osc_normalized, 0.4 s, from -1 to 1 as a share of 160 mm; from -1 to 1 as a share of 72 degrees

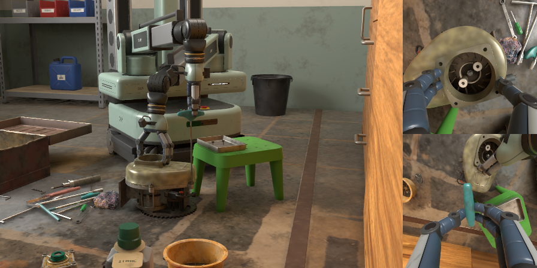R 663 -228 339, -3 1 -100, -91 40 3, 10, tips 0 -14 145, 12 13 144, -12 13 149. L 528 -313 166, 11 -15 -98, -88 -48 -3, 88, tips 0 53 145, 12 -54 146, -12 -51 145. Camera 1989 -900 585, -87 45 -21, 46 89 0

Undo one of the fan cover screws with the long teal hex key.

[-0.002, -0.004, 0.065, -0.002, 0.000, -0.007, 1.00, 0.000, 0.000, 0.000, 0.000, 0.007, 0.007, 0.000, -0.010, -0.010, 0.000, 0.000, 0.000, 0.000, 0.000, 0.000, -0.15, 0.000, 0.000, 0.000, 0.000, 0.000, 0.000, 0.000, 0.000, 0.000]
